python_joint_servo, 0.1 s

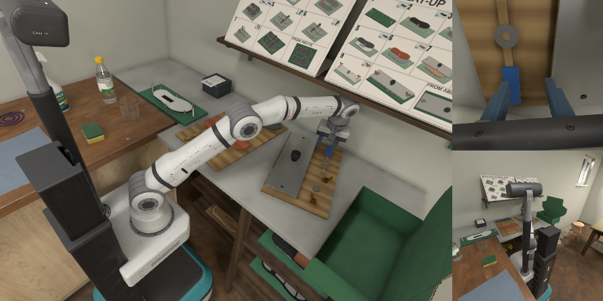R joints 30 46 47 9 78 -51, 698 -330 59, 19 6 -98, -34 94 -1, 45. Torso joints 345. Base. Camera -182 -516 711, 57 46 -68, 68 -73 8
arm.servo_j([0.523, 0.808, 0.828, 0.152, 1.369, -0.891])
arm.gripper.move(0.045)
torso.move(0.345)
base.move(0.000, 0.000, 0.000)

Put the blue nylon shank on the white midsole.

arm.servo_j([0.545, 0.874, 0.702, 0.157, 1.421, -0.873])
